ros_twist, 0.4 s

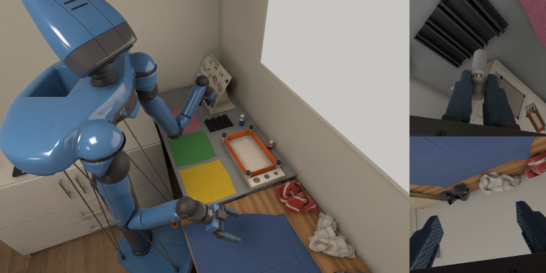R 485 -240 204, 82 0 -57, 0 100 0, 94. L 340 596 156, 17 30 -94, -86 50 0, 19. Base. Camera 434 -691 1133, -8 71 -70, 100 7 -4

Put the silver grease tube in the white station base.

right_twist: {linear: {x: 0.000, y: 0.000, z: 0.000}, angular: {x: 0.00, y: 0.00, z: 0.00}}
right_gripper: {position: 0.094}
left_twist: {linear: {x: 0.148, y: -0.154, z: 0.004}, angular: {x: 0.00, y: 0.01, z: -0.40}}
left_gripper: {position: 0.013}
cmd_vel: {linear: {x: 0.000, y: 0.000}, angular: {z: 0.000}}
